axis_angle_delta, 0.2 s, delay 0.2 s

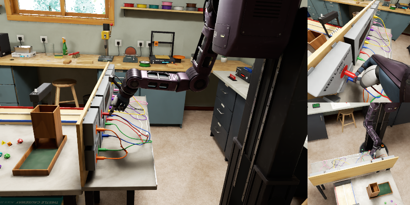R 457 -251 190, 49 30 -82, 0 -94 -34, 0, tips 11 32 104, 14 46 106, 5 37 57, -8 33 52, -17 33 47. Base. Camera 354 652 611, -8 -92 -38, -100 7 6

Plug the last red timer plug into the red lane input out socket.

position: 1.8 0.4 0.1; rotation: 0.10 -0.94 0.31 0.5; gripper: 0.1; thumb: 0.4 1.5 -0.6; index: 0.2 -1.6 -0.7; middle: 0.0 0.0 -0.3; ring: 0.0 0.0 -0.3; little: 0.0 0.0 -0.2
